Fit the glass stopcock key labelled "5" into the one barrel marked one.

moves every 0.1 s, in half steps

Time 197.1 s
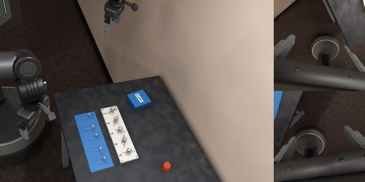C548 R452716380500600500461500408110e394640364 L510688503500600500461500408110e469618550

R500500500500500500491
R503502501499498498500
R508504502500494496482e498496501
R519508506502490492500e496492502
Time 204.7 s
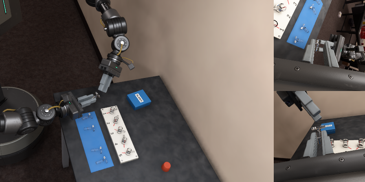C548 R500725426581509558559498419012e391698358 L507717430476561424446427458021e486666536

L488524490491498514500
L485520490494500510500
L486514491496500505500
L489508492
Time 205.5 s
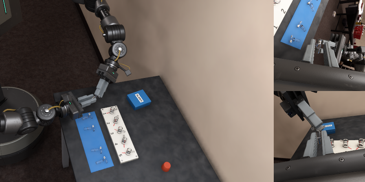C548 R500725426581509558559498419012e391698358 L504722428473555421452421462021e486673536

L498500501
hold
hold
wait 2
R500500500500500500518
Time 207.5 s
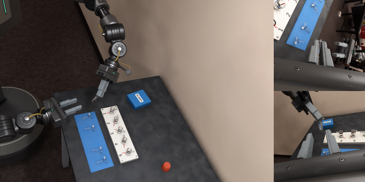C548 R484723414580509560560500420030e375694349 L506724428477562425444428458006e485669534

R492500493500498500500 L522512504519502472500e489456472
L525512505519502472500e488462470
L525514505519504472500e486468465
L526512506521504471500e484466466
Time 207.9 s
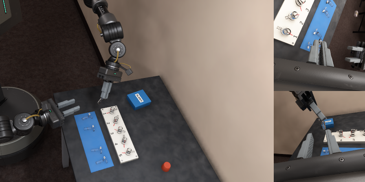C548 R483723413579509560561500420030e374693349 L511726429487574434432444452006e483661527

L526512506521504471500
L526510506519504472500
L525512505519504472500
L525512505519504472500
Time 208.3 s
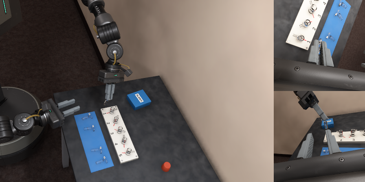C548 R483723413579509560561500420030e374694348 L517729430504584447420470448006e479656520

L526510506521502471500
L523510506518502474500
L521512505516504475500
L518518504513502482500
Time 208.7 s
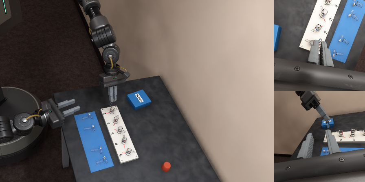C548 R483723413579509560561500420030e374694348 L522732431519589458415493447006e475654513

L511524503508500489500
L503526501504500495500
L501520502
L501512502
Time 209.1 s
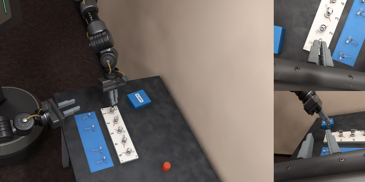C548 R483723413579509560561500420030e374694348 L523737432524589462415500447006e474656510

hold
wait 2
L500500500
L500502500498500501500
L500506500
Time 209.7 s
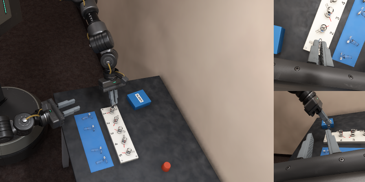C548 R483723413579509560561500420030e374694348 L524737432524589461415500447006e474657510

L501506502
L503506501
L503508501
L500512500
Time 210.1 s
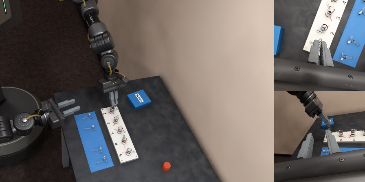C548 R483723413579509560561500420030e374694348 L524739432523589461415499447006e475659510

L500514500
L500518500
L500520500
L498520501
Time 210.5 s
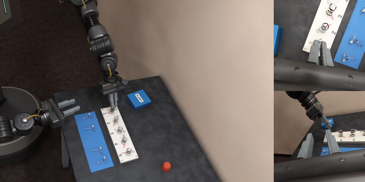C548 R483723413579509560561500420030e374694348 L524743432523589461415499447006e475661509

L498518501
L500516500
L500516500
L500512500
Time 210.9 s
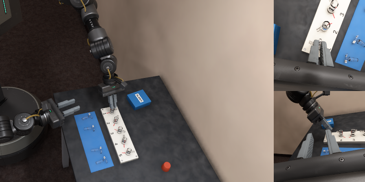C548 R483723413579509560561500420030e374694349 L524746432524589461415499447006e475664509

L500512500
L500512500
L500512500
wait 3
L500506500
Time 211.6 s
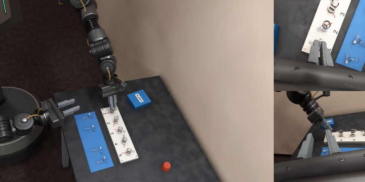C548 R483723413579509560561499420030e374694349 L524747432524589461415500447006e475664509

L500500500
L500498500
L500496500
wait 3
L500498500
L500498500500500500518
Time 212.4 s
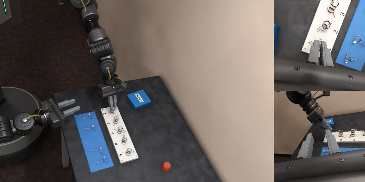C548 R483723413579509560561500420030e374694348 L524747432523589461415499447006e475664510

R500500500
hold
L500500500
hold
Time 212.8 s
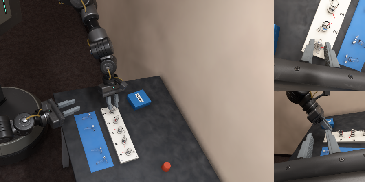C548 R483723413579509560561500420030e374694349 L524747432523589461415499447024e475664509

hold
L500500500
L498492501
L499484503
L498470505
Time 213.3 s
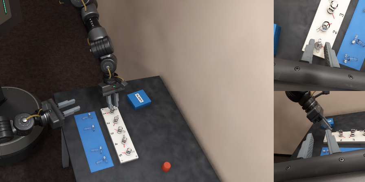C548 R483723413579509560561500420030e374694349 L524744432524589461415499447024e475663510

L497458506
L492446511
L488438516
L488436520
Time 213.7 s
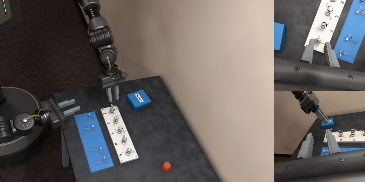C548 R483723413579509560561500420030e374694349 L522733435524589461415499447024e476655514

L487440523
L490452519
L492468511
L497486506
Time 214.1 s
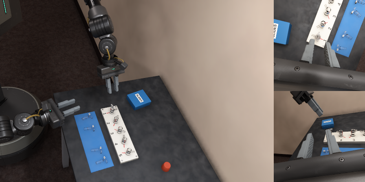C548 R483723413579509560561500420030e374694349 L520724438524589461415499447024e477647520

hold
hold
hold
hold
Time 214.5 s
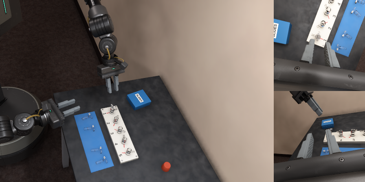C548 R483723413579509560561500420030e374694349 L520724438523589461415499447024e477647520

hold
hold
hold
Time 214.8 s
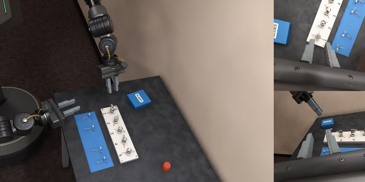C548 R483723413579509560561500420030e374694349 L520724438523589461415499447024e477647520

hold
hold
hold
hold
hold
hold
hold
L500498500
done
